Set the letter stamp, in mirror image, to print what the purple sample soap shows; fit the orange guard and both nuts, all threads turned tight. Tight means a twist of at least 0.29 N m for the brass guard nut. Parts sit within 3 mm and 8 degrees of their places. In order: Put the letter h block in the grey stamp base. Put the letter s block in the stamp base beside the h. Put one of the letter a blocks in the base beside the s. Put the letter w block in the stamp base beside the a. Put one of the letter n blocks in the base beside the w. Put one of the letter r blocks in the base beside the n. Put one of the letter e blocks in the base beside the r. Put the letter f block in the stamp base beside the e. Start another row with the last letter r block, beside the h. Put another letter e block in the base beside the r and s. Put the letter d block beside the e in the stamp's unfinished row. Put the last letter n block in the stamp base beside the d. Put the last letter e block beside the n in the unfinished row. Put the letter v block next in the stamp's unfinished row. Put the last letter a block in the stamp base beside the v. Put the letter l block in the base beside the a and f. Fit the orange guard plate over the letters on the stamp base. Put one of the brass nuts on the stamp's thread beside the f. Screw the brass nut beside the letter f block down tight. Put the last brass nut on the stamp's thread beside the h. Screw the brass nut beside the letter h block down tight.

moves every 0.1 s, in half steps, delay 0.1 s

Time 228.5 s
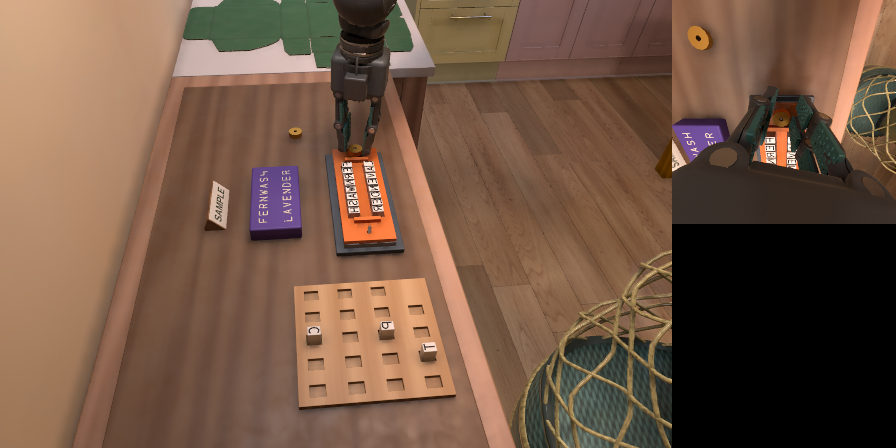C544 R508620431499600500600501493027e581517516

R488500498500400500500e496526508
R488500496500396500500e492528504
R490498492500396500500e494522504
R492500490500396500500e492522502
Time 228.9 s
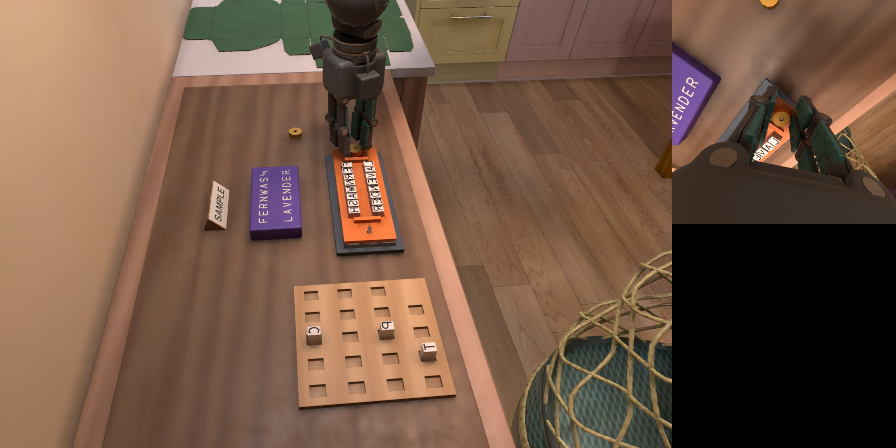C544 R506620430499600499578501563027e580523517

R492500490500396500500e492520500
R494502490500396500500e492522500
R496500490500408500500e494518500
R500498492500436500500e496510500
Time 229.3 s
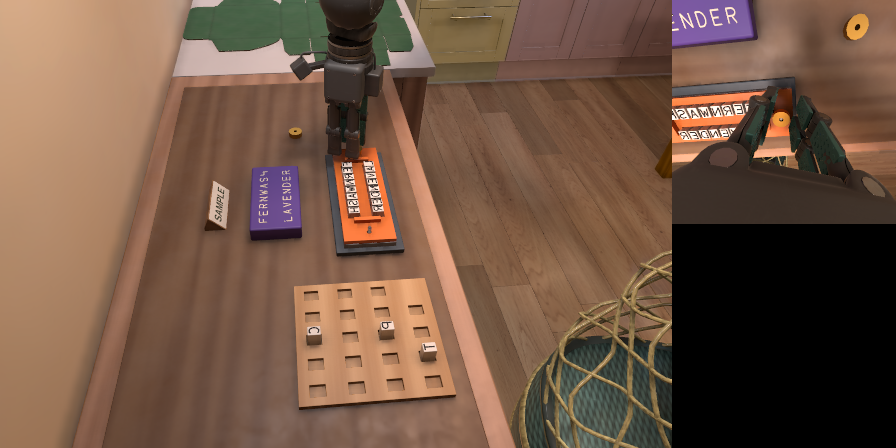C544 R505620428500600499514501599027e578527517

R500498494500464500473e498504500
hold
hold
hold
